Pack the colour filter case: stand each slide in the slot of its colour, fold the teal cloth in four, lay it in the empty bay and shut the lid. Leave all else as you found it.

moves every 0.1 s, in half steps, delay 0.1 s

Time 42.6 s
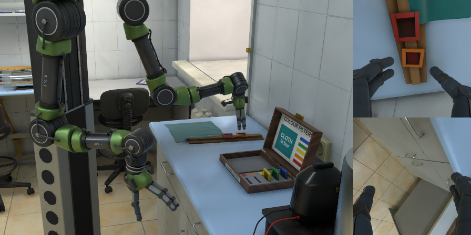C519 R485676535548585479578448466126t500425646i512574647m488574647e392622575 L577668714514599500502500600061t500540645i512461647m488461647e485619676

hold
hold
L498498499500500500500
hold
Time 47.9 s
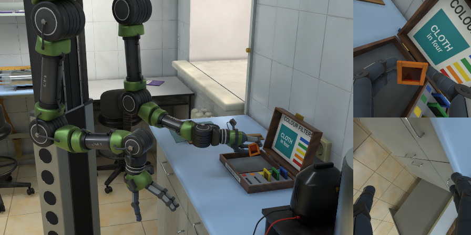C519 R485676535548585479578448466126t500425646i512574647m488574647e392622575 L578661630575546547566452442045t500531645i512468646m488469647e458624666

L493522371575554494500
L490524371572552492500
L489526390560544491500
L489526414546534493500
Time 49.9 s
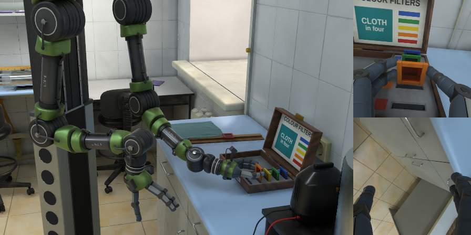C519 R485676535548585479578448466126t500425646i512574647m488574647e392622575 L577669597595515527527501404045t500531645i512468646m488469647e466623656

L498508503
L498510503
L499510502
L499512502498500499500
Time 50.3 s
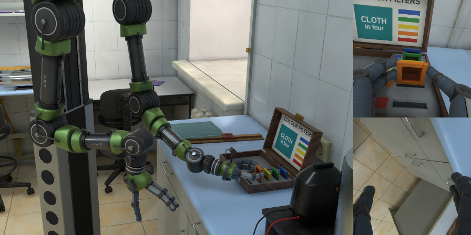C519 R485676535548585479578448466126t500425646i512574647m488574647e392622575 L576670597595515526526501403045t500531645i512468646m488469647e466623656

L497510500
L497510500
hold
L499502502
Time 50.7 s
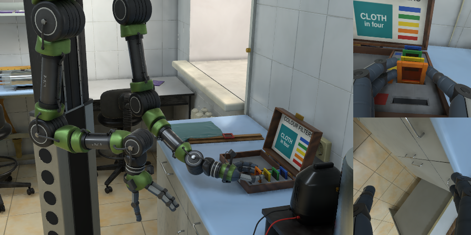C519 R485676535548585479578448466126t500425646i512574647m488574647e392622575 L576673597595515526526500403045t500531645i512469646m488469647e467623655

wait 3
Lt500495499i500504499m500505499
Lt500501500i500501500m500501500
Lt500502500i500498500m500498500
Lt500502500i500497500m500497500
Lt500503500i500496500m500496500
Lt500503500i500496500m500496500
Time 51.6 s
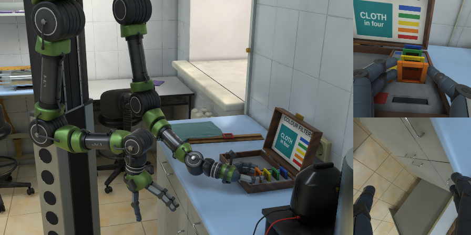C519 R485676535548585479578448466126t500425646i512574647m488574647e392622575 L576673597595515526526500403049t500533645i512467646m488467647e467623655

Lt500503500i500498500
hold
L494488498t500503500i500498500m500498500
L487470498
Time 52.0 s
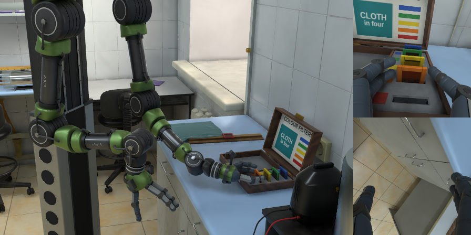C519 R485676535548585479578448466126t500425646i512574647m488574647e392622575 L576673597595515526526500404056t500537645i512464646m488464647e467623655

L488454521489490502500t500503500i500497500m500498500
L497448567464474506500m500498500
L507454608443458509500
L510464629430448509500
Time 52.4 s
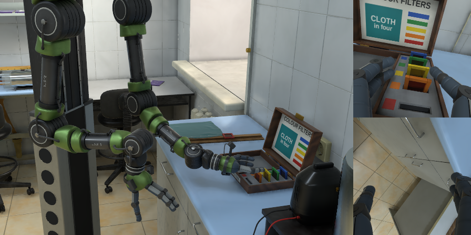C519 R485676535548585479578448466126t500425646i512574647m488574647e392622575 L575666603592521532535489407061t500539645i512462646m488462647e464624659

L506474634427444507500
L502480633425442506500
L496484631424442503500
L491484628425440499500
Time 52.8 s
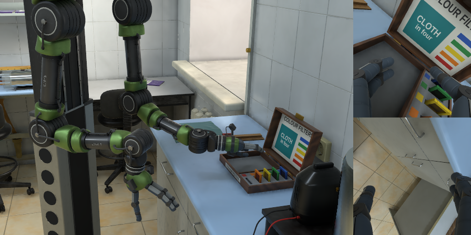C519 R485676535548585479578448466126t500425646i512574647m488574647e392622575 L576662627577544546563455437061t500540645i512461646m488461647e458624666

L488484626425438496500
L483484625424434493500
L480482623425432492500
L477484623428430491500
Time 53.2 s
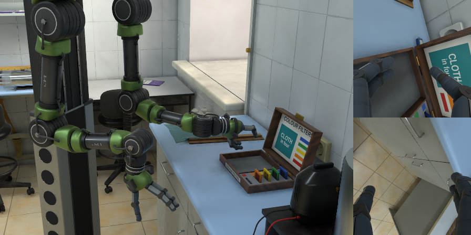C519 R485676535548585479578448466126t500425646i512574647m488574647e392622575 L574660649560565546576436490061t500540645i512461646m488461647e454624669

L474484624431426491500
L473482625434424490500
L472484627436422494500
L472490630440420499500
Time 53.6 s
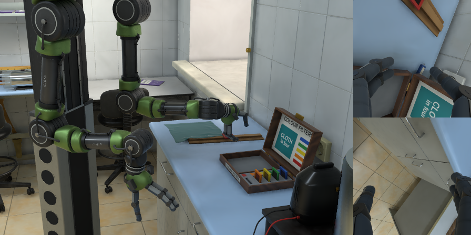C519 R485676535548585479578448466126t500425646i512574647m488574647e392622575 L569658671545581538563441550061t500540645i512461646m488461647e451624670

L476496632444420507500
L480506633446422514500
L481516628447422516500
L481528621447422516500
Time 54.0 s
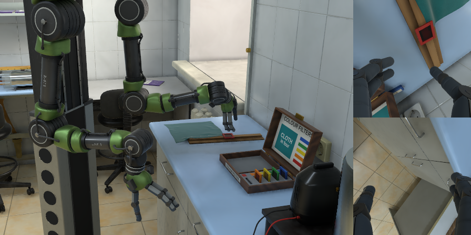C519 R485676535548585479578448466126t500425646i512574647m488574647e392622575 L564658693527593524531468590061t500540645i512461646m488461647e457624668

L482536602452426513500
L483542576464438506500
L486540548476454503500
L490534525489474502500
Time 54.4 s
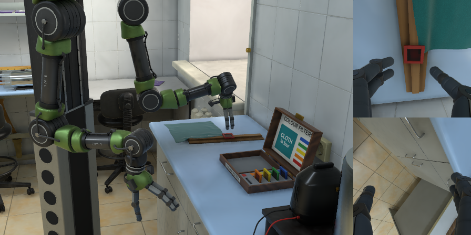C519 R485676535548585479578448466126t500425646i512574647m488574647e392622575 L561665710514599505491496600061t500540645i512461646m488461647e471623671

L493520510496488499500
L496510502500496500500
hold
hold
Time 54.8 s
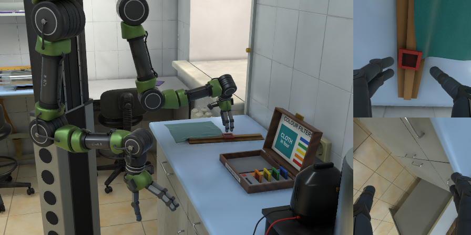C519 R485676535548585479578448466126t500425646i512574647m488574647e392622575 L560669712514599502483500599061t500540645i512461646m488461647e472623672

hold
hold
L498498499
hold
L497498498
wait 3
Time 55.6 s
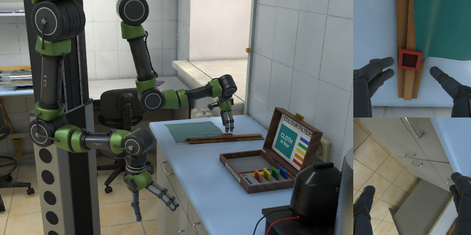C519 R485676535548585479578448466126t500425646i512574647m488574647e392622575 L560669711513599503483500599061t500540645i512461646m488461647e472623672

L498524496504506501500
L499550492507510500500t500499500i500501500m500501500
L496558492507508500500
L496546495t500497500i500503500m500503500
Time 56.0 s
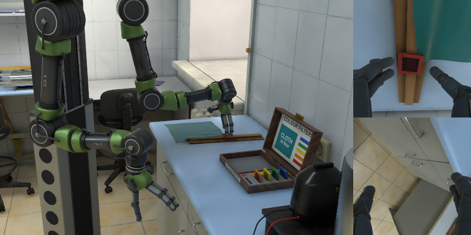C519 R485676535548585479578448466126t500425646i512574647m488574647e392622575 L560674711513599505486497599061t500539645i512461646m488461647e472623672

L497528498501502498500t500496500
L498518499t500498500
Lt500496500i500503500m500503500
Lt500501500i500501500m500501500
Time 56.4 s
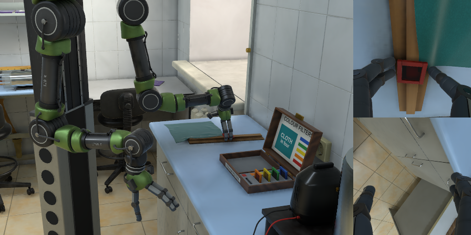C519 R485676535548585479578448466126t500425646i512574647m488574647e392622575 L560680710514599506488496599056t500536645i512464646m488464647e470623671

hold
L497498500t500496500i500504500m500504500
Li500505500m500505500
Lm500505500
Lt500495500i500499500m500505500
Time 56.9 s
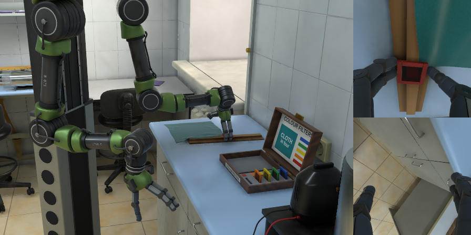C519 R485676535548585479578448466126t500425646i512574647m488574647e392622575 L560680710514599506488496599048t500533645i512467646m488468647e471623671

Lt500497500i500502500m500502500
Lt500494499i500505499m500505499
Lt500490498i500509499m500508498
Lm500509498
Lt500490498
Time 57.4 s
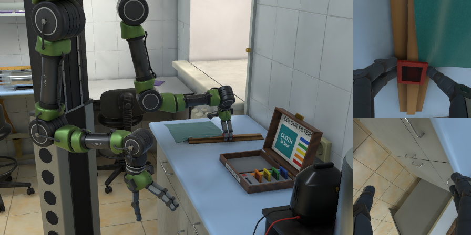C519 R485676535548585479578448466126t500425646i512574647m488574647e392622575 L560680710514599506488496599046t500532645i512468646m488469647e470623671

Li500508499
hold
Lt500490498
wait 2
L497484500
L498466496503504500500
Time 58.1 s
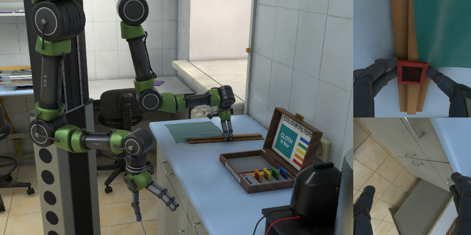C519 R485676535548585479578448466126t500425646i512574647m488574647e392622575 L560680710514599506488496599045t500531645i512469647m488469647e470623671

L503440475514526500500
L508424447527552500500
L508426415542568495500
L503440392550572491500
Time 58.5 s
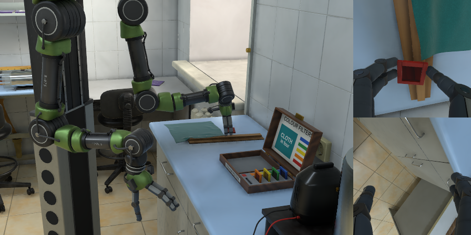C519 R485676535548585479578448466126t500425646i512574647m488574647e392622575 L562670705515598513507486599045t500531645i512469647m488469647e467624670

L500454375555572487500
L500464368557572489500
L504476366557574491500
L511486366558576497500
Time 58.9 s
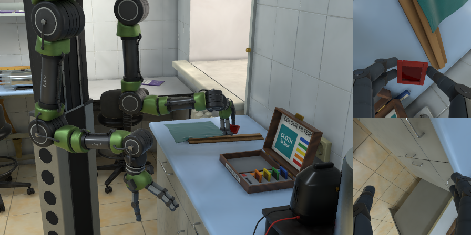C519 R484676535548585479578448466126t500425646i512574647m488574647e392622575 L563661684532588535545454577045t500531645i512469647m488469647e454625668

L514496368559576503500
L516502369562574509500
L515506371565572512500
L515508374567572513500
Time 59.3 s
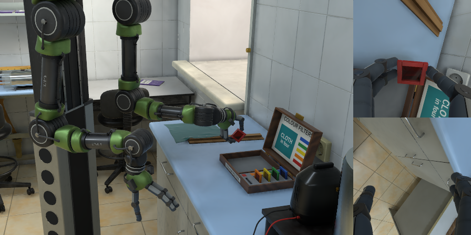C519 R485676535548585479578448466126t500425646i512574647m488574647e392622575 L566660661548574547571435528045t500531645i512469647m488469647e450624671

L512510374570570512500
L511510376571566511500
L508512374573564507500
L506512373574562506500
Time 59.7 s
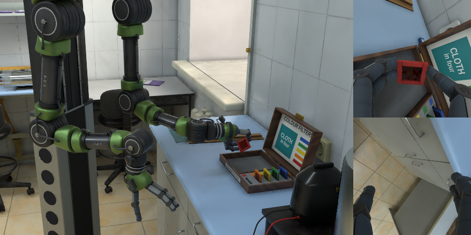C519 R485676535548585479578448466126t500425646i512574647m488574647e392622575 L569661639564556553575442470045t500531645i512469647m488469647e453624670

L502514372574560503500
L499516370573558500500
L493520368573558497500
L489522370569556495500
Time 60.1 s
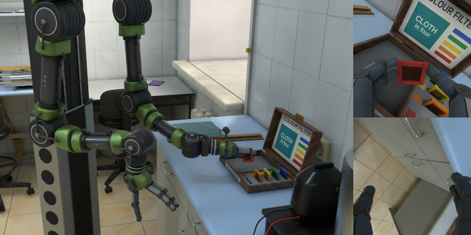C519 R485676535548585479578448466126t500425646i512574647m488574647e392622575 L570663616582533547557468424045t500531645i512469647m488469647e458624665

L486524388558548494500
L487526415545538495500
L489524446528524498500
L493520471516514499500
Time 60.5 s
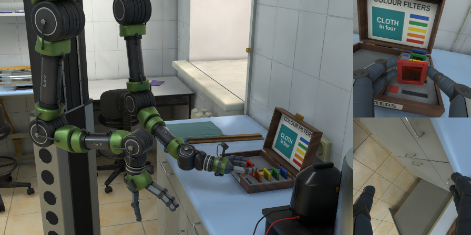C519 R485676535548585479578448466126t500425646i512574647m488574647e392622575 L568667597593517531532496405045t500531645i512469647m488469647e462624660

L496512488
hold
hold
L499498502
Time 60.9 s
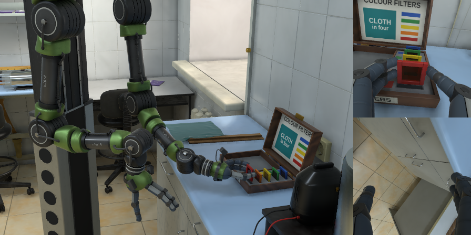C519 R485676535548585479578448466126t500425646i512574647m488574647e392622575 L568669594595515528529500404045t500531645i512469647m488469647e463624658

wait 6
L499504504502504497500
L497510505502506494500
L497514505
L496512502
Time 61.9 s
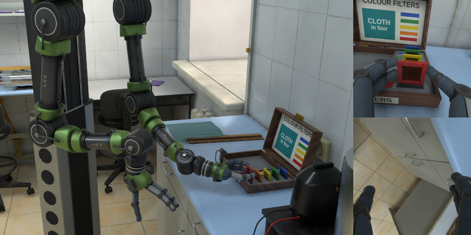C519 R485676535548585479578448466126t500425646i512574647m488574647e392622575 L567670595596513526526501404045t500531645i512469647m488469647e463624658

L499510502
L499510502
L499510502
L499510502
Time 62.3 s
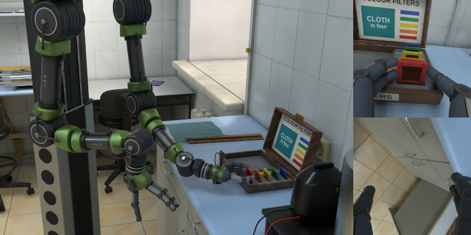C519 R485676535548585479578448466126t500425646i512574647m488574647e392622575 L567672595596512526526501403045t500531645i512469647m488469647e463624658

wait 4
Lt500495499i500504499m500504499
Lt500501500i500501500m500501500
Lt500502500i500498500m500498500
Lt500503500i500497500m500497500
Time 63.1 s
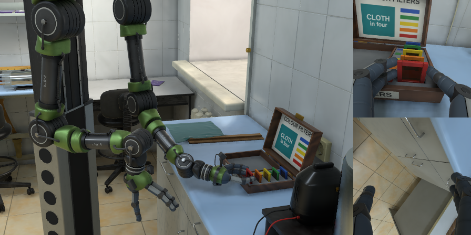C519 R485676535548585479578448466126t500425646i512574647m488574647e392622575 L567673595596512526526500403047t500533645i512468647m488468647e464623657

Lt500503500i500496500m500496500
Lt500503500i500496500m500496500
Lt500503500
hold
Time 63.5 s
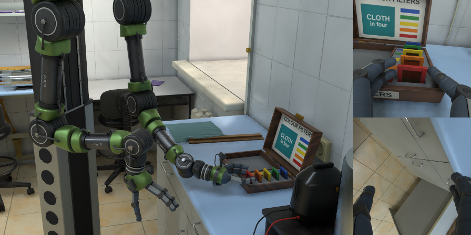C519 R485676535548585479578448466126t500425646i512574647m488574647e392622575 L567673595596512526526500403054t500536645i512464647m488465647e464623657

L493488500t500503500i500498500m500498500
L485470497
R503494502501506498500t500508500i500492500m500492500 L473446496483498503500t500495500i500505500m500505500
R510488502503514495500t500512500i500488500m500488500 L462422498455494505500t500495500i500505500m500505500
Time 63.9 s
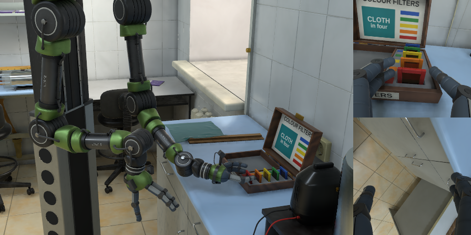C519 R485676535548585479578448466126t500425646i512574647m488574647e392622575 L566670594596513526526500403059t500539645i512463647m488463647e463624658

R517482504506522492500t500511500i500489500m500489500 L453416501428490508500t500495500i500505500m500505500
R521478505504526491500t500510499i500490499m500490499 L444426503412486511500t500495500i500505500m500505500
R523476506504528491500t500511500i500489500m500489500 L438442505404484511500t500499500i500501500m500501500
R524476504505528489500t500511500i500489500m500489500 L435452506402484512500t500496499i500503499m500503499
